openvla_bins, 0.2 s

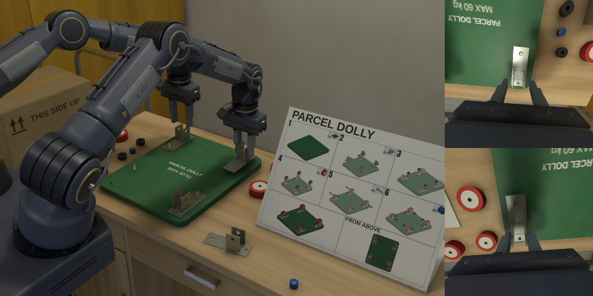R 61 8 1463, 1 87 50, -80 -29 52, 30. L -119 -81 1569, 1 87 49, -80 -28 52, 46. Base. Camera 1550, -2 -87 -50

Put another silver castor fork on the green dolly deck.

128 129 129 128 128 128 0 128 128 128 128 128 128 106 128 128 128
